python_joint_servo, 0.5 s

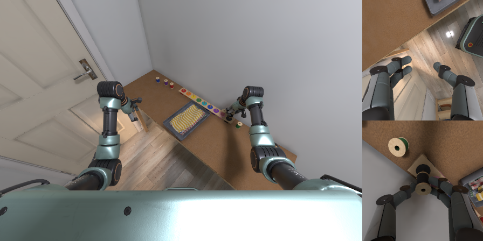R joints 30 15 72 16 -89 -100, 619 -347 85, 23 2 -97, -10 99 0, 23, tips 0 -21 145, 12 20 147, -12 19 146. L joints 21 8 103 13 -111 18, 544 263 173, 22 -6 -97, -95 -25 -20, 44, tips 0 31 146, 12 -30 146, -12 -30 147. Torso joints 763. Base. Head 0 56. Camera 125 -1 732, 56 0 -83, 0 -100 0
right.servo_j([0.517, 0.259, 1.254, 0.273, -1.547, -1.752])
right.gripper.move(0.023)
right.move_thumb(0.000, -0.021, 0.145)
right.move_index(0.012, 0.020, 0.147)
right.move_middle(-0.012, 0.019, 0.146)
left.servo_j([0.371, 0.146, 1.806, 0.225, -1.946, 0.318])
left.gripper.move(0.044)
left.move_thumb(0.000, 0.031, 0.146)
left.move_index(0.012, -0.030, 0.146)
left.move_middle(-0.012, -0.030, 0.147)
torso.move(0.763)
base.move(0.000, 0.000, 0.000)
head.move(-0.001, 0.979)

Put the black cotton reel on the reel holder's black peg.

right.servo_j([0.513, 0.254, 1.219, 0.268, -1.510, -1.760])
right.gripper.move(0.008)
right.move_thumb(0.000, -0.014, 0.143)
right.move_index(0.012, 0.013, 0.145)
right.move_middle(-0.012, 0.014, 0.144)
left.move_thumb(0.000, 0.032, 0.146)
